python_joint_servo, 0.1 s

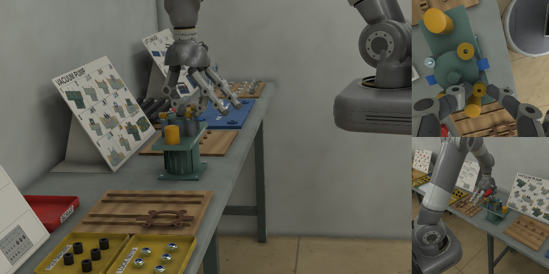R joints 12 25 41 109 -37 62 -150, 522 190 186, 0 0 -100, -99 13 0, 21, tips 0 -25 176, 30 124 158, 0 19 179, -30 122 160. Torso joints 724. Base. Camera -160 1557 541, 41 -87 -27, -91 -41 -6
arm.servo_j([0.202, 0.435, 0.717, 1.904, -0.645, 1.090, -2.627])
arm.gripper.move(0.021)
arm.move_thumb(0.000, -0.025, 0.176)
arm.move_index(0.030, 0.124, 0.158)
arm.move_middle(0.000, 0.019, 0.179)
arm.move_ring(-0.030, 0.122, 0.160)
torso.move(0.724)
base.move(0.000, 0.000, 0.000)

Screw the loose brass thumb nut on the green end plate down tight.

arm.servo_j([0.202, 0.434, 0.715, 1.903, -0.644, 1.089, -2.620])
arm.gripper.move(0.006)
arm.move_thumb(0.000, -0.019, 0.174)
arm.move_index(0.030, 0.116, 0.164)
arm.move_middle(0.000, 0.014, 0.176)
arm.move_ring(-0.030, 0.118, 0.163)
